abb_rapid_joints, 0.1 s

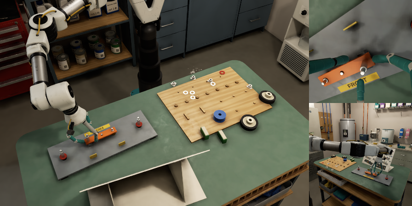R joints 83 69 -94 60 -77 81 -44, 540 -531 53, -2 18 -98, -84 -54 -8, 52, tips 0 -32 200, 28 16 200, -28 16 199. Torso joints 399. Base. Camera 1349 -593 1066, -62 28 -73, 44 90 -2
MoveAbsJ [82.7,69.1,-93.7,59.8,-77.1,81.3,-44.1], vmax, fine, tool0;
g_MoveTo 52.2;
Set_thumb [0.0,-32.4,199.6];
Set_index [28.5,16.3,199.6];
Set_middle [-27.9,16.3,199.2];
Set_torso [398.7];
Set_base [0.0,0.0,0.0];

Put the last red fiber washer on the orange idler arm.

MoveAbsJ [85.4,70.0,-92.8,62.0,-78.2,84.3,-42.1], vmax, fine, tool0;
g_MoveTo 52.3;
Set_thumb [0.0,-31.9,199.6];
Set_index [28.2,15.8,199.5];
Set_middle [-28.3,16.7,199.2];
Set_base [0.1,0.0,0.0];
